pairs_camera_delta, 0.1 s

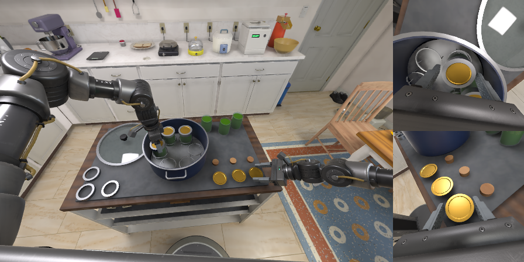R 291 199 688, -71 22 67, 38 -68 63, 66. L -193 62 706, 0 68 73, -43 -66 61, 83. Camera 684, 0 -68 -73

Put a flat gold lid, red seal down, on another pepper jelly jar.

R: position x=-4 y=-24 z=-8 rotation rx=+0.0 ry=+0.7 rz=+0.7 grip=-4 | L: position x=-3 y=-13 z=-18 rotation rx=+0.0 ry=-2.7 rz=-2.9
